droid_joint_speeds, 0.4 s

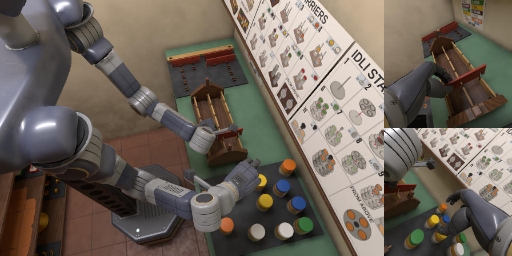R joints 5 16 32 108 45 -93 -55, 479 -266 242, 32 20 -93, 80 48 37, 71, tips 15 4 125, 23 90 126, 6 90 125, -10 40 66, -21 39 60. L joints -44 37 -12 59 -30 -114 138, 455 -37 117, 29 -1 -96, -4 -100 0, 1, tips 15 -39 125, 23 -56 125, 7 -55 125, -10 -43 56, -22 -42 51. Torso joints 753. Base. Camera 308 -485 944, 6 52 -85, 97 -22 -6

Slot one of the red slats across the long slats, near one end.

[0.00, 0.00, 0.00, 0.00, 0.00, 0.00, 0.00, 0.25, 0.000, 0.000, 0.000, 0.000, 0.000, 0.000, 0.000, 0.000, 0.000, 0.000, 0.000, 0.000, 0.000, 0.000, 0.000, -0.01, -0.05, 0.00, -0.12, 0.02, 0.17, 0.06, 1.00, 0.000, 0.000, 0.000, 0.000, 0.000, 0.000, 0.000, 0.000, 0.000, 0.000, 0.000, 0.000, 0.000, 0.000, 0.000, 0.000, 0.000, 0.000, 0.000]
